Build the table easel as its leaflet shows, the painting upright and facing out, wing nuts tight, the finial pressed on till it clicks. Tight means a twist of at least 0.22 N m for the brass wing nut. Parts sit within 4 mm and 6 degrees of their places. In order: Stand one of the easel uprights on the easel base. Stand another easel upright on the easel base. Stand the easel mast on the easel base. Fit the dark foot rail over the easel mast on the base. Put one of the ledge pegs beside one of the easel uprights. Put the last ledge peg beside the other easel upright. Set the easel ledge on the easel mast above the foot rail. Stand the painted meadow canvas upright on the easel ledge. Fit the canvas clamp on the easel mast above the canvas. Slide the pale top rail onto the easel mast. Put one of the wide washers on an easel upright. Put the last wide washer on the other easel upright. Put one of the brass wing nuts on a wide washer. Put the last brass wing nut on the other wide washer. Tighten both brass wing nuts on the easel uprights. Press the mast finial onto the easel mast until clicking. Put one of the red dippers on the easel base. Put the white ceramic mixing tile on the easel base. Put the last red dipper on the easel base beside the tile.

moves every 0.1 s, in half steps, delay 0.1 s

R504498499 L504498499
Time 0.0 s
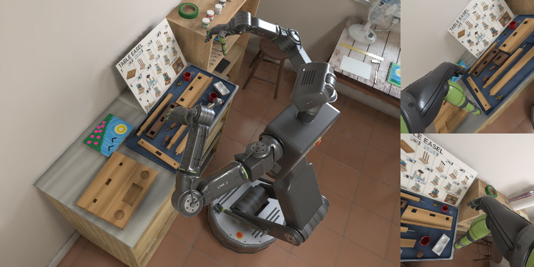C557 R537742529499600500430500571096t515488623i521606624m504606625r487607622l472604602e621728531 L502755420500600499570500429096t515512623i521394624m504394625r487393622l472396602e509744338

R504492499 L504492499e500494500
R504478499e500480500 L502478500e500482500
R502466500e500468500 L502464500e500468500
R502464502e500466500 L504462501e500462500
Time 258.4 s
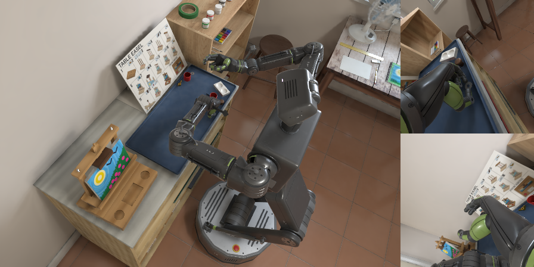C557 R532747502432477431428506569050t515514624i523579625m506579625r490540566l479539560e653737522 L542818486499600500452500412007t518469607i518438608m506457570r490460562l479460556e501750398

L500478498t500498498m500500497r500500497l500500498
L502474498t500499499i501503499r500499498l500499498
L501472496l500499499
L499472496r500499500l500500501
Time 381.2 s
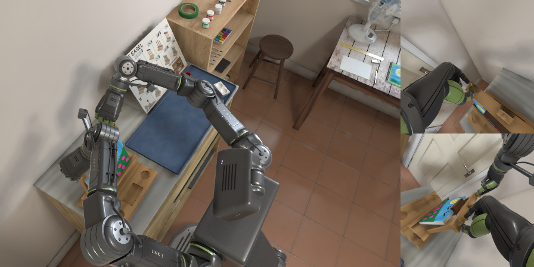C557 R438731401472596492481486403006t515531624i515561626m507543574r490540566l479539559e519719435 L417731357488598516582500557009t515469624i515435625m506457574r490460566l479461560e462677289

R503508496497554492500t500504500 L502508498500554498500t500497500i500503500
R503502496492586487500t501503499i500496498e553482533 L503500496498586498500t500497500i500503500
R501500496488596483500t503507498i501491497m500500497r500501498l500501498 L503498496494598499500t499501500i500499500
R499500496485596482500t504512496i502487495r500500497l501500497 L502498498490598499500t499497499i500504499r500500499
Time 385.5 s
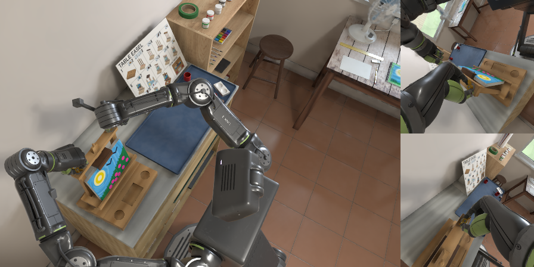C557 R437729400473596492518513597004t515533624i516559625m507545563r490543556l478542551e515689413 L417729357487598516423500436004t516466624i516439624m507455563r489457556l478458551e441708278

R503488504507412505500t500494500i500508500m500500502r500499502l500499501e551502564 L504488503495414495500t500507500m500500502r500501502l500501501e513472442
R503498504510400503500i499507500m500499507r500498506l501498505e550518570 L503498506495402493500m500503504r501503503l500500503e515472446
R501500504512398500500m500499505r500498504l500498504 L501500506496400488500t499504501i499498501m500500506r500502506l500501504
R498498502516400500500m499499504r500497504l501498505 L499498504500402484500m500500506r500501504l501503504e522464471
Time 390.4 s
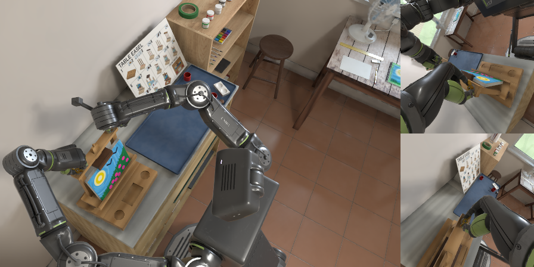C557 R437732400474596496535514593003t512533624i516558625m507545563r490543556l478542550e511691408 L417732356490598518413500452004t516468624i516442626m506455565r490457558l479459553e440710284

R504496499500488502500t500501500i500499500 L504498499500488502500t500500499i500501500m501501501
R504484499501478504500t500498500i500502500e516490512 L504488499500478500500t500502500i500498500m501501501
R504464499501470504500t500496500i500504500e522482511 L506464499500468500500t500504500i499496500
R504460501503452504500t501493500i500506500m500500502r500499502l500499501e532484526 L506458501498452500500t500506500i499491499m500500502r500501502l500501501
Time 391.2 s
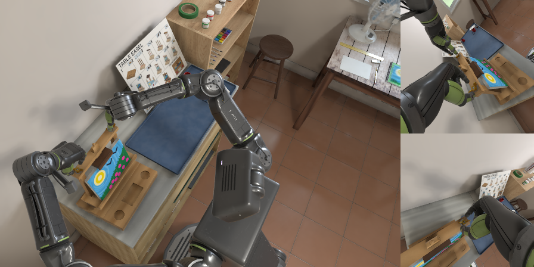C557 R437726400478596483464509593014t514526624i515567625m507544567r490541560l478540555e525690424 L417726356485599505466500406015t516474625i515432625m506456570r490459562l479459556e443703268

R500498500518400498500m499501504r500501503l501500504 L500498502500402484500m500500502r500500502l500500502
R502498498522400499500m499500502r500500502e524534541 L500496500504400481500m500500502r500500502l500500501
R501496496525400503500m500500502r500500502 L498496498508400481500l500501501
R503498496527400507500m500500502l500500501 L500498498512400482500l500502502e528452500
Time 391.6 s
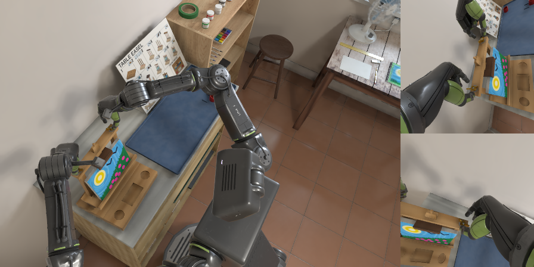C557 R437726400492599486410499543014t515526624i515568625m506543572r490541565l479539559e530698434 L417726357497600499539500408015t515474624i515432625m506457573r491460566l478459558e449694264

R504500497528400510500r500499501 L502498498514400486500
R506498497526400515500 L502496498515400490500
R506498499522402517500 L502498498515402492500e534452532
R506500499520402517500 L504498497516400496500
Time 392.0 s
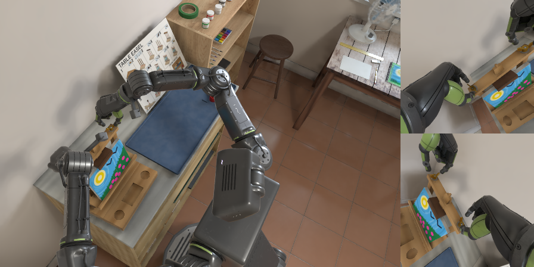C557 R438726400488599499406489467015t515526624i515568625m506543574r490540566l479539559e530708439 L417726357504599511592500460015t515474624i515432625m506457574r491460566l478461560e456683267

R506500501519402520500e471540498 L506498497514398498500
R504498501515400518500 L506496497510400501500
R504498501510400517500 L504498499504402501500e535470598
R502500500506418513500 L504498499502420502500
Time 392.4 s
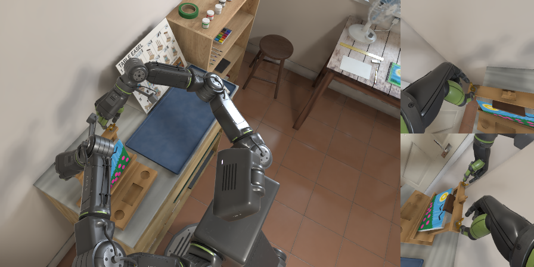C557 R438726400475597497456486411015t515526624i515568625m506543574r490540566l479539559e521716436 L418726356493598519594500534015t515474624i515432625m506457574r491460566l478461560e464674284

R502500500503458508500 L504498499502458502500
R504498497502488502500 L504498497
R503496496
hold
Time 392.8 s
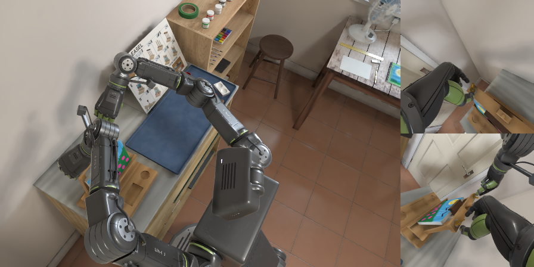C557 R438726400473596491484486402015t515526624i515568625m506543574r490540566l479539559e517717433 L418726357487598517581500559015t515474624i515432625m506457574r491460566l478461560e466673289

hold
R500516500t500504500i500497500 L500518500500498500500t500497500i500504500
R500532500500502500500 L500534500t500496500e480518505
R500530498500510498500 L500530500500508500500i500505500e473524491
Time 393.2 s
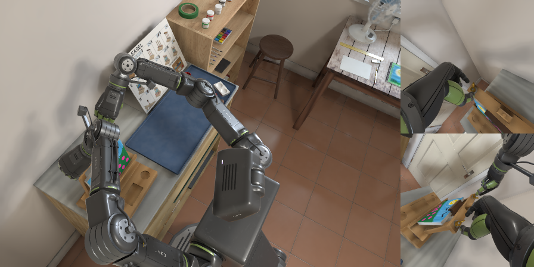C557 R438729400473596491483486402012t515528624i515566625m506543574r490540566l479539559e518719434 L418729357487598517580500559012t515473624i515433625m506457574r491460566l478461560e464675290

R502518498499524496500t500503500i500497500 L500518498500524498500t500497500i500505500
R503506496497556492500t500503500i500497500e538494529 L501506496498558498500t500497500i500505500
R503500496492586487500i500497500 L503500496496588499500t500497500i500505500
R503498496488598483500t502503500i500501500 L503498496494600499500t499500500i500503499
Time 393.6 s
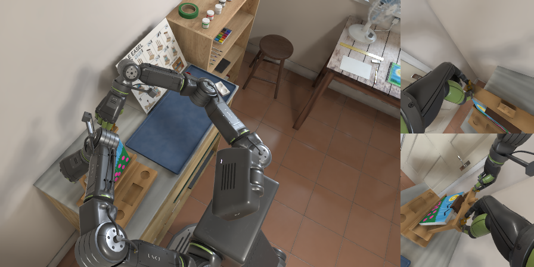C557 R438732401476597498454486412008t513531624i515564625m506544574r490540566l479539559e526718440 L418732357494598518595500532007t516469624i515438626m506457574r491460566l478461560e458679278

R501500496486598484500t502502500i500498500e536456509 L502498498490602499500t499495498i501508497m500500499r499500498l501499499e468546426
R500500498482598482500t503507498i501492498m500500498r500500498l500500498 L500498500486602502500t499491497i502512495m500500497r500500497l501499497
R500498498478598483500t504511497i502487496m500500497r500500497 L502498502485600506500t500490497i502513496r500500497
R500498500476596485500t504511497m500500497r500500497l501500497e499452480 L504496501485598510500m500500497r500500497l501500497e473546475
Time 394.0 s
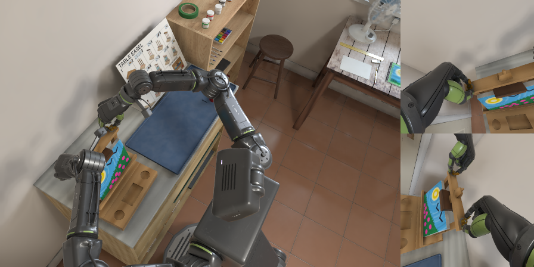C557 R438732401489599499405489469004t513533623i516561625m506544573r490540565l479539558e531708440 L417733356504599510590500457003t516466623i516440625m506457572r490460564l479460558e451690264

R502496500474596489500i501491497m500500497r500500497 L506496501487600512500i502512496m500500497r500500497
R504496499473600491500m500500497r500500497l501501498 L508498501490602515500m500500497r500500497l500500498
R504498499473604495500t504510497m500500497r500500497l501501498e479460464 L506498499492604517500m500500497r500500497l500500498e474546505
R504498497476604499500t504511497m500500497r500500497l500500498 L506498497494604519500m500500497l500500498
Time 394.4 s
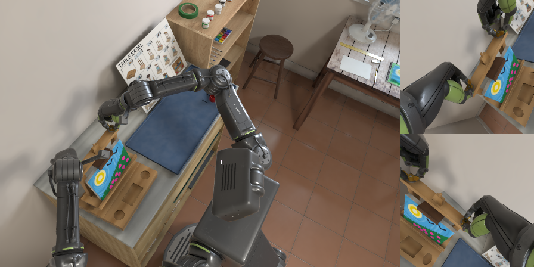C557 R438732400492599485410499543002t512534623i516559624m506544569r490540561l479540555e529699434 L417733356496600499535500406002t516466623i516440625m506456569r490460561l479460555e446699263

R506496497480604501500m500500497l500500498 L507498495498606518500m500500497r500499497l500499498
R504496499482606500500m500500497r500501497l500500498e456466439 L505498495502608516500e477540539
R502498498486606500500 L504498497504606512500m500500497l500499498
R504496497489606495500t506511497m500501497l500501498 L502496498503604508500i502510497r499499499
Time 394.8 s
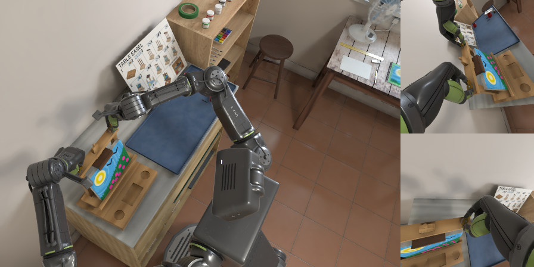C557 R437732400477596482467509594002t511534623i516559624m506544565r491540558l479540553e521692422 L417732356485599507458500409002t516466623i516440625m506456565r491459558l479459552e441708270

R504496497493606493500e432494414 L502496498504604503500t500497499i501506498m500499498r499499499l500499499e492514596
R502498498495574495500t508511497r499501499 L504498497502574502500t500499500i501504499m500499500r499498499
R503498496498530498500 L504498497500532502500m500499501r500499501l500500501
Rt512511497r499502499l500501500 Lm500500502
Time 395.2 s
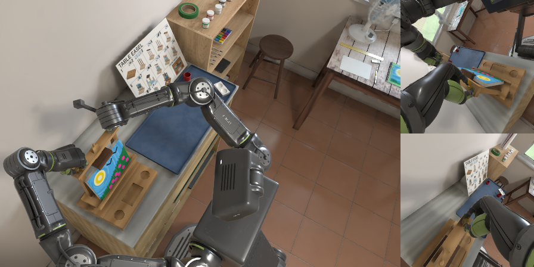C557 R437732401473596494528514595002t507535623i517559624m506545563r490541556l478541551e512691410 L417733357490598519413501451004t516467624i516440625m507455563r490458556l478458551e440710284

Lt500496499i500505499
R502498498 Lt500495498i500506498
Lt501493498i501507498m500500499r500500499
Rt513511497i500492498 Lt501492497i501508497l500500499
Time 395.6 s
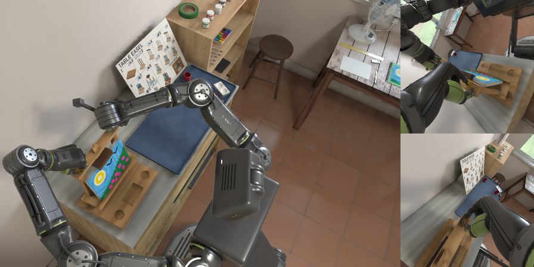C557 R437732401473596494528514595002t508535623i517559624m506545563r490543556l478542551e512691410 L417732357490598518412500452004t516467624i516441625m507456565r490458558l478459552e440710284

Lt501491497i501509497m500499498
Lt501490497i502510497r500499499
hold
hold
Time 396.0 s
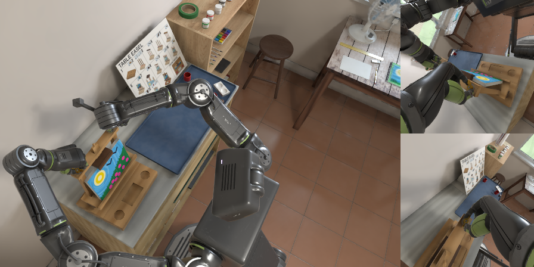C557 R437732401473596494528514595002t508535623i516559624m506545563r490543556l478542551e512691410 L417732357490598518412500452004t516467623i516441625m507455563r490457556l478459551e440710284

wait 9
R504498499500480502500t508507499i500495499 L504496497500490500500t501494498i500506498
R504496499503458504500t501501500i500499500 L504492499500480500500t500499500i500501500
R504496501503450504500t499498500i500502500 L506474499500472500500t500502500i500498500
R502494502503448504500t498496500i500503500 L506456501500462500500t500504500i500496500
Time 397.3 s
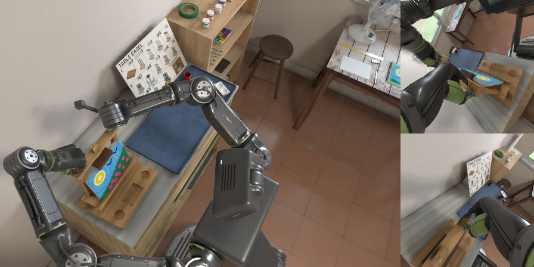C557 R437732400473596490508513599003t510534623i516561625m506545563r490543556l478542551e517691417 L417732357489598517417500444005t516467624i516440625m507455563r490457556l478459551e440709281

R502476502504454503500t500493500i500505500m500500502r500499501l500499501e528494527 L504466501498440500500t500505500i500493500m500500502r500501501l500501501e509474459
R502458502504464501500t503494500i499506500r501497503l500500503 L504486503497420496500m500499504r500500503l501501504e511476442
R504466499502480500500t504496500i499504500m500498507r500498506l500499504 L504496501497412492500t499503501i499496500m500501505r500502506l501501503e513478446
Rt504498501m500498508r500499504l501497504 L502500502497410490500m500502507r500501503l501501506
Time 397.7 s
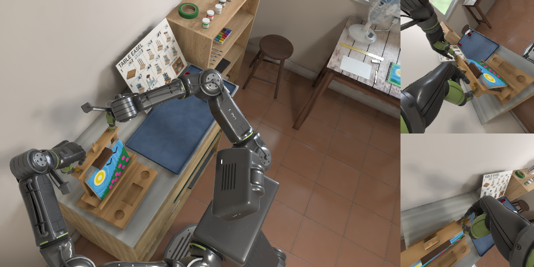C557 R437726401476596484476510597013t511528623i515567625m506545565r490540558l478541553e522689421 L417726357485599508455500411013t516472623i516434625m507454566r490457559l478460554e443703270

Rt503499501m500498505r500500503l501498504 L501500504498410488500t499502501r500500502
R500500502m500500502r500500502l501499503 L499498504502410486500t500501500m500501505r500500502l500501504e521464479
Rm500500502r500500502 L500496502504410483500l500500502
Rr500500502l500500502 L502496500506416483500r500500502
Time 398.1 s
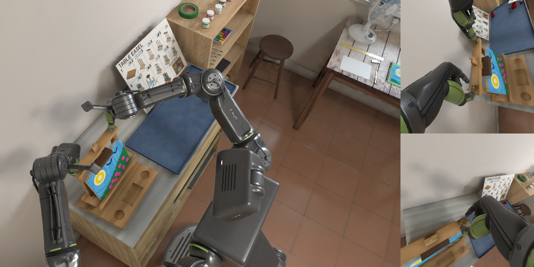C557 R437726400476596484476510596014t514526624i515568625m507542571r490540563l479539558e522690420 L417726357493600499521500402014t515474624i515432625m507457573r490458563l478461559e447696264

Rr500500502 L502496500505448491500r500500502
Rm500501501r500500502 L502498500502482498500
Rm500501501 Lr500501501
Rr500500501 Lr500501501
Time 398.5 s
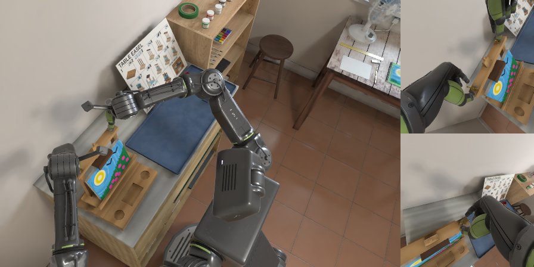C557 R437726400476596484476510596014t514526624i515568625m507543573r490540565l478539559e522690420 L417726357499600500551500414015t515474624i515432625m507457573r490459565l478461560e449694264

Rm500501501
hold
R506496499 L506496501
R508496501 L508496501e504492503
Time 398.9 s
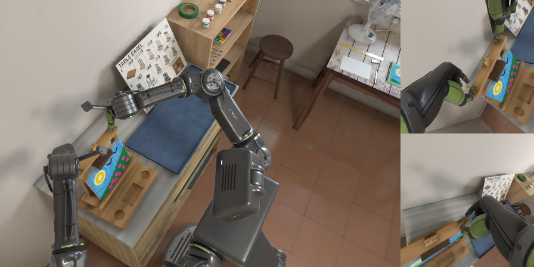C557 R437726400476596484476510597014t514526624i515568625m507544574r490540566l478539559e522690420 L417726357500600500551500414015t515474624i515432625m507457573r490460566l478461560e449694264

hold
hold
hold
R502498500
R502498500503500504500
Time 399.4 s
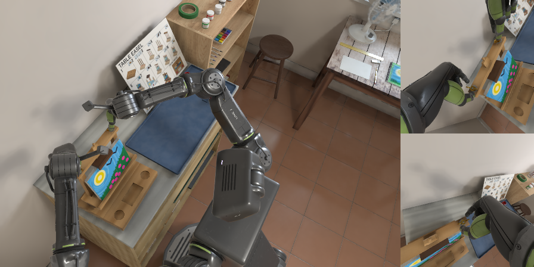C557 R438726401476596484476510597014t514526624i515568625m507544574r490540566l478539559e522690421 L418726357500600500551500414015t515474624i515432625m507457574r490460566l478461560e450693264

R506500499507502509500 L504496499
R508500501512502515500 L502496500504500501500
R506500501514500516500 L500498500515500504500
R506500501514486512500 L498500498521486503500
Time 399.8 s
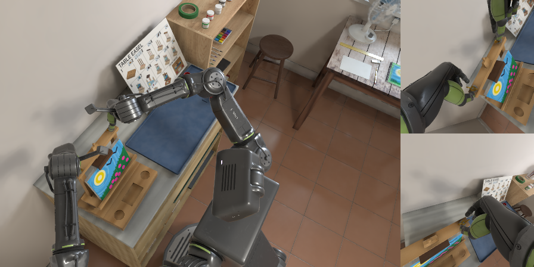C557 R438726401469595491476502597014t514526624i515568625m507544574r490540566l478539559e524689422 L417726357499600503551503414015t515474624i515432625m507457574r490460566l478461560e450694262

R502498500515448504500 L497498496519454493500
R500496502518416498500e546522555 L502496498516428486500
R503498506519406493500 L504496501516418484500
R504498503523406493500 L506498501518416485500e525456523
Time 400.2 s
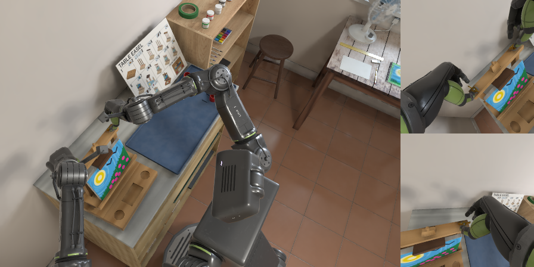C557 R438726401471595489436490577014t514526624i515568625m507544574r490540566l478539559e532693432 L417726357500599517580510441015t515474624i515432625m507457574r490460566l478461560e453689260

R500498500527406492500 L504500497517416488500
R499498496529406494500 L501498496515414490500
R499498494532406498500 L502498498513414492500e529456565
R501498496534406502500 L504496497511414494500
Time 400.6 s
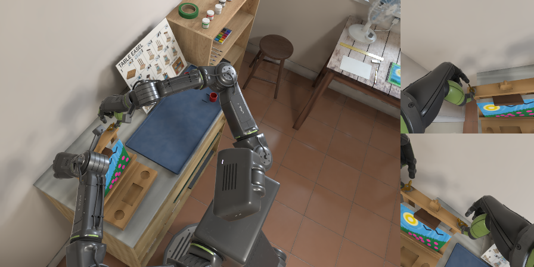C557 R438726401484598494402485513014t514526624i515568625m507544574r490540566l478539559e535701439 L417726357494596527600505502015t515474624i515432625m507457574r490460566l478461560e459679270

R504498497535406505500e487532508 L506496499507414493500
R504498497535406507500 L506496501503428494500
R506498497532406510500 L504498501502462498500
R506500497528406512500
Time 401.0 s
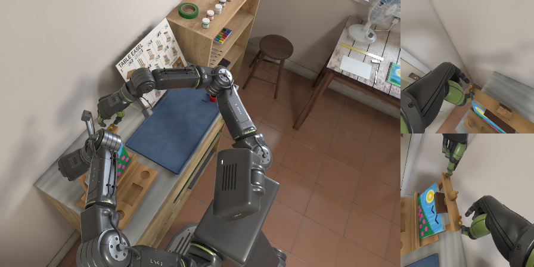C557 R438726401479598507420487442014t514526624i515568625m507544574r490540566l478539559e530709440 L417726357483595525583500556015t515474624i515432625m507457574r490460566l478461560e463675284

R503500496526406513500 L501500494
R503498496524404511500e448514471
R504498499519402510500
R502498502515418506500
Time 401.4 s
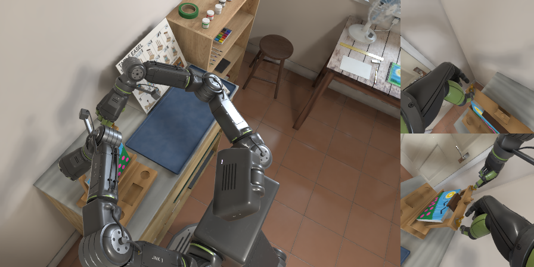C557 R438726401466594503480496402014t514526624i515568625m507544574r490540566l478539559e520713434 L417726357483595526582500557015t515474624i515432625m507457574r490460566l478461560e463675284

R502500500508456503500
hold
hold
R502516498t501504500i500498500 L506516499500496500500t500497500i500503500
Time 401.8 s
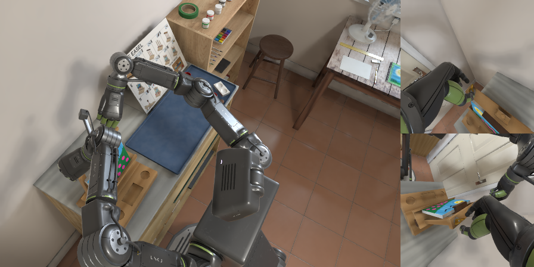C557 R438726401464593497509501400014t514526624i515568625m507544574r490540566l478539559e516713430 L417726357483595525582500557015t515474624i515432625m507457574r490460566l478461560e463675284

R499532496500502500500t501505500i500496500 L504532497t500496500i500505500
R500530498498510498500t501505500 L500530498500506500500t500496500e494506499
R500516498496524499500t500504500i500496500e521508519 L500518498500522502500t500496500i500505500
R503506496492552497500t500499500i500496500e541502533 L504508497497556504500t500496500i501505500
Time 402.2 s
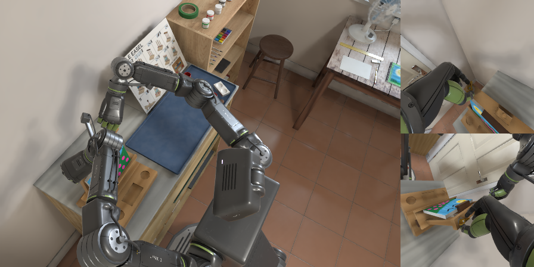C557 R438732401465594499503500400008t515531624i515564625m507544574r490540566l478539559e518717434 L417732357483595526584500555008t515470624i515437625m507457574r490460566l478461560e462676283

R505498495487578496500t500501500i500499500 L503500496493590507500i501505500
R501498496483588492500t503507498i501495498m500500499r500500499l501500499 L503498496489602508500t499500500i500503499e468542407
R498498498481590490500t505513497i501490497m500500497r500500497l501500497 L502500498485602508500t499496499i501507498r500500499l501500499
R498498500477586491500t506515496i501489496 L500500502483598510500t500491497i502511496m500500497r500500497l501500497e472550441
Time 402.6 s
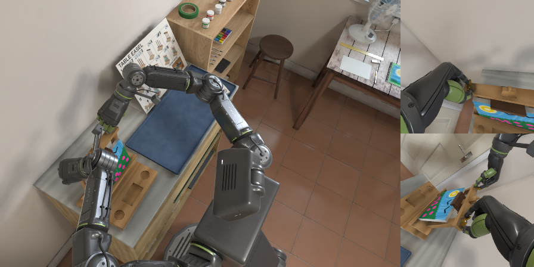C557 R438733400472596508448492415008t510530624i516563625m507544573r490540565l479539559e529714440 L418732357496596526599506492005t516468624i515438626m507457574r490460566l478461560e456684264

R498496500475580491500m500500497r500500497l501500497 L502498502484594514500t499489496i502514495
R500496500483556494500i501490497m500500497r500500497e514472498 L504496501482594518500t499491497m500500497r500500497l501500497
R502496500494526499500t509512497m500500497l500500498 L504496503483592520500t498490497i502514496m500500497r500500497e460566489
Rm500500497r500500497l500500498 L504498503485594524500m500500497r500500497l500500498e450590503
